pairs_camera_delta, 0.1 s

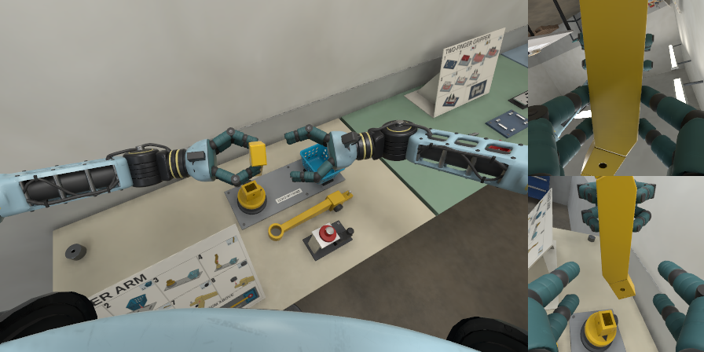R 70 -42 518, -97 15 19, -12 -98 17, 73, tips 18 -42 131, 19 48 131, -19 47 131, -19 -47 131. L -23 -41 468, 99 -11 7, -12 -98 18, 37, tips 19 26 130, 19 -28 131, -19 -27 131, -19 27 131. Base. Head 3 57. Camera 764, 0 -54 -84

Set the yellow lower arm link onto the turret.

R: position x=-15 y=+2 z=+3 rotation rx=+0.1 ry=-0.1 rz=+0.2 grip=-10 thumb thumb_x=+0 thumb_y=+2 thumb_z=+0 index index_x=+0 index_y=-7 index_z=+0 middle middle_x=+0 middle_y=-6 middle_z=+0 ring ring_x=+0 ring_y=+7 ring_z=+0 | L: position x=+0 y=+0 z=-1 rotation rx=+0.1 ry=+0.0 rz=+0.0 grip=-15 thumb thumb_x=+0 thumb_y=-20 thumb_z=-6 index index_x=+0 index_y=+34 index_z=-15 middle middle_x=+0 middle_y=+34 middle_z=-14 ring ring_x=+0 ring_y=-33 ring_z=-14 | base forward=+0 left=+0 turn_left=+0.0
